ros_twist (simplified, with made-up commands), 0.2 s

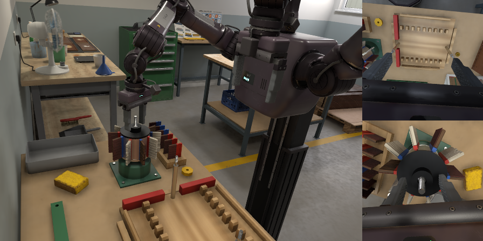R 542 -95 198, 0 0 -100, 87 48 0, 58. L 375 239 423, 0 0 -100, 0 100 0, 110. Base. Camera 812 688 609, -45 -79 -43, -89 46 9

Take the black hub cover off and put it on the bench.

right_twist: {linear: {x: -0.002, y: -0.002, z: -0.052}, angular: {x: 0.00, y: 0.00, z: 0.00}}
right_gripper: {position: 0.058}
left_twist: {linear: {x: 0.001, y: -0.002, z: 0.000}, angular: {x: 0.00, y: 0.00, z: 0.00}}
left_gripper: {position: 0.110}
cmd_vel: {linear: {x: 0.000, y: 0.000}, angular: {z: 0.00}}
